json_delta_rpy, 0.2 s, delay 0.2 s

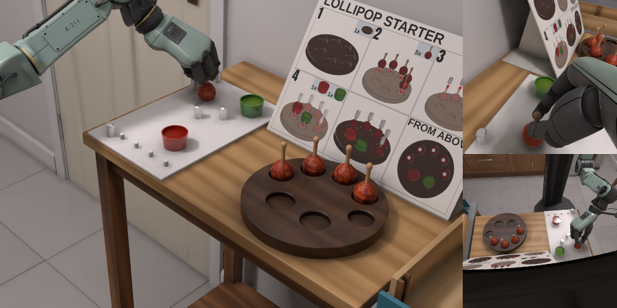R 654 -343 914, 46 -10 -88, -21 -98 0, 0, tips 20 45 149, 22 69 150, 8 52 89, -13 49 79. Camera -548 -942 1602, 76 34 -56, 42 -91 2

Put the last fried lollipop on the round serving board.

{"arm": {"position": {"x": -15.9, "y": -24.5, "z": 17.3}, "rotation": {"roll": -0.2, "pitch": 0.5, "yaw": -2.5}, "middle": {"middle_x": 0.0, "middle_y": 0.1, "middle_z": -3.2}, "ring": {"ring_x": 0.0, "ring_y": 0.1, "ring_z": -1.3}}}
